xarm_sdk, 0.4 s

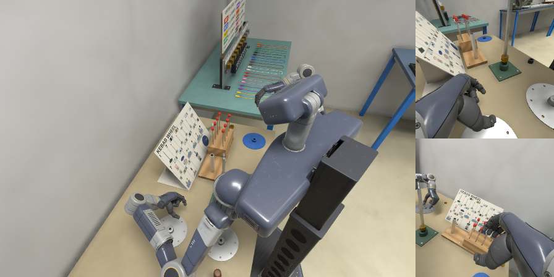R 332 -291 1083, 0 42 -91, 79 55 26, 50, tips 15 14 124, 21 80 125, 4 79 126, -12 80 122, -28 82 109. L 317 287 808, -46 -21 -86, -41 91 0, 34, tips 15 -13 124, 15 -81 126, 6 -44 74, -10 -41 64, -21 -38 58. Base. Camera -149 499 1753, 54 -46 -71, -67 -74 -4
right.set_servo_cartesian([332.3, -290.9, 1082.6, 164.1, -19.3, 130.2])
right.set_gripper_position(445)
right.move_thumb(14.9, 14.2, 124.5)
right.move_index(21.0, 79.5, 125.2)
right.move_middle(4.0, 79.4, 125.6)
right.move_ring(-12.5, 79.9, 121.7)
right.move_little(-27.6, 81.7, 109.3)
left.set_servo_cartesian([316.8, 286.6, 808.1, -179.7, -30.1, -155.7])
left.set_gripper_position(305)
left.move_thumb(15.0, -12.8, 124.3)
left.move_index(15.1, -80.7, 125.6)
left.move_middle(6.2, -43.8, 74.2)
left.move_ring(-9.9, -40.5, 64.1)
left.move_little(-21.4, -38.1, 58.4)
base.move(0.0, 0.0, 0.0)

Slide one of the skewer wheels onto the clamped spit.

right.set_servo_cartesian([332.1, -290.6, 1082.5, 164.2, -19.3, 130.2])
right.set_gripper_position(441)
right.move_thumb(15.1, 14.2, 124.1)
right.move_index(21.0, 78.8, 125.9)
right.move_middle(4.0, 79.3, 125.6)
right.move_ring(-12.5, 79.5, 121.7)
left.set_servo_cartesian([331.6, 375.5, 795.9, -180.1, -30.0, -151.3])
left.set_gripper_position(307)
left.move_thumb(15.1, -13.0, 124.8)
left.move_index(15.5, -80.8, 125.2)
left.move_middle(6.2, -43.9, 74.4)
left.move_ring(-9.9, -40.6, 65.4)
left.move_little(-21.3, -38.2, 59.1)
base.move(-0.1, 0.0, 0.0)
